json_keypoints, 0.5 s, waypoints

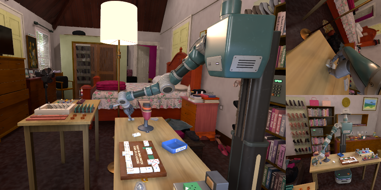R 474 -554 816, -42 -7 -91, 16 -99 0, 12, tips 15 28 124, 15 66 125, 7 44 74, -10 40 66, -21 39 60. Base. Camera 411 699 1217, -2 -99 -17, -100 2 3
{"arm": {"points": [523.8, -545.6, 924.9, 471.0, -538.4, 816.2, 476.2, -570.2, 816.3], "thumb": [15.2, 27.6, 124.2], "index": [15.5, 65.7, 125.4], "middle": [6.6, 44.0, 74.2], "ring": [-9.9, 40.1, 66.5], "little": [-21.3, 38.6, 59.7]}, "base": [0.0, 0.0, 0.000]}

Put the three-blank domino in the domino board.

{"arm": {"points": [523.2, -546.0, 927.2, 471.4, -544.7, 818.5, 474.6, -564.5, 818.6], "thumb": [15.9, 35.1, 122.4], "index": [16.3, 57.4, 123.6], "middle": [6.6, 44.0, 71.2], "ring": [-9.9, 40.1, 64.0], "little": [-20.3, 38.6, 56.7]}}
